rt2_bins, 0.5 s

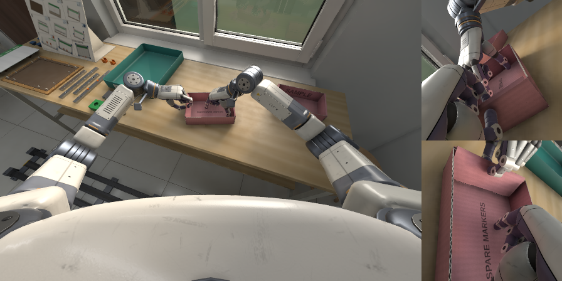R 563 -27 13, 1 1 -100, 47 89 1, 70, tips 17 -13 122, 15 101 125, 6 44 74, -10 40 66, -22 39 60. L 560 104 33, 2 -50 -87, -1 87 -50, 0, tips 18 -39 102, 18 -59 108, 6 -45 63, -10 -43 56, -22 -42 50. Base. Head 0 60. Camera 112 0 518, 50 0 -87, 0 -100 0

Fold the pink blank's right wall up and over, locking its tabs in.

0 128 128 128 128 128 128 111 128 128 128 128 128 128 128 128 128 128 128 128 128 128 128 129 128 118 161 128 129 255 128 128 128 127 128 129 128 128 128 128 128 128 128 128 128 128 128 128 128 128
